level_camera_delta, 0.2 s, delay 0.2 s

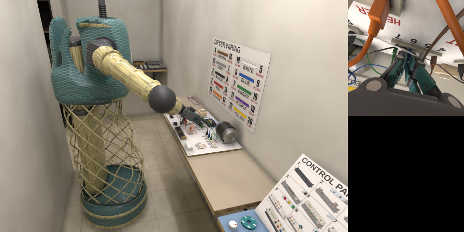R 206 685 1305, 79 57 21, -26 0 97, 7. Base. Camera 1589, 2 45 90, 100 -3 0

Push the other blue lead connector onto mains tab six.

R503497504500501501499 B500500500
